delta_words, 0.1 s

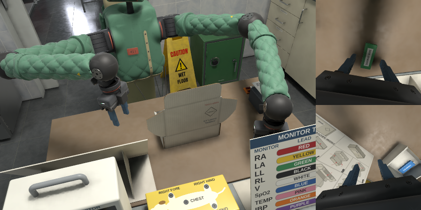R -185 620 642, 8 100 -5, 44 2 90, 55. L 348 798 613, 0 100 1, 99 0 -16, 70. Base. Camera 832, -6 67 74, 100 8 0

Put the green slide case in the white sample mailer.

R up 1 away 1 tipaway 0 L left 1 down 18 tipaway 0 close 10 B500500500
